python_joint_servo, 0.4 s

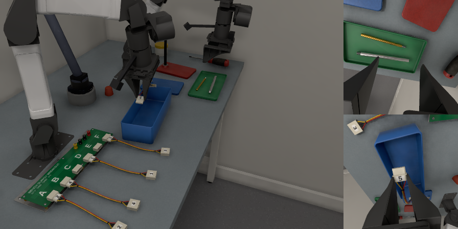R joints 37 0 98 72 79 -54, 289 -128 142, 1 25 -97, -100 -3 -2, 22. L joints 1 28 72 83 92 2, 398 297 114, -5 4 -100, 0 100 4, 75. Camera 587 -824 579, -23 80 -55, 96 30 2
right.servo_j([0.652, 0.007, 1.718, 1.258, 1.379, -0.938])
right.gripper.move(0.022)
left.servo_j([0.025, 0.482, 1.264, 1.447, 1.611, 0.032])
left.gripper.move(0.075)

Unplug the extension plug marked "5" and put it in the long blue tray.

right.servo_j([0.707, 0.093, 1.847, 1.098, 1.459, -0.901])
right.gripper.move(0.012)
